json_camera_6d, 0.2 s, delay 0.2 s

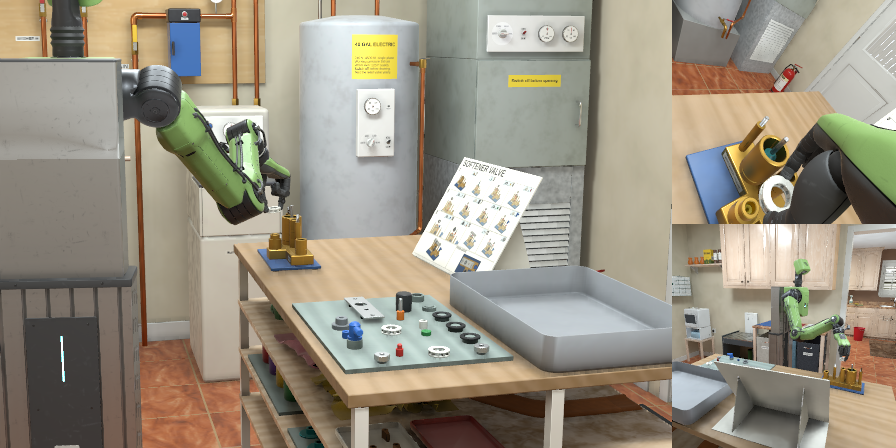R -164 -47 2597, 4 98 18, 69 -16 71, 22, tips 15 21 124, 15 71 125, 7 44 66, -10 41 59. Base. Camera 1401, 0 -98 -18
{"arm": {"position": [-0.164, -0.047, 2.597], "rotation": [-0.722, -0.095, 0.685, 0.691, -0.156, 0.706], "gripper": 0.022, "thumb": [0.015, 0.021, 0.124], "index": [0.015, 0.071, 0.125], "middle": [0.007, 0.044, 0.066], "ring": [-0.010, 0.041, 0.059]}, "base": [0.000, 0.000, 0.000]}

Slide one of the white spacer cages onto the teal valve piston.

{"arm": {"position": [-0.130, -0.082, 2.642], "rotation": [-0.703, -0.120, 0.701, 0.711, -0.140, 0.689], "gripper": 0.007, "thumb": [0.015, 0.027, 0.123], "index": [0.015, 0.065, 0.124], "middle": [0.007, 0.044, 0.066], "ring": [-0.010, 0.041, 0.059]}, "base": [0.000, 0.000, 0.000]}
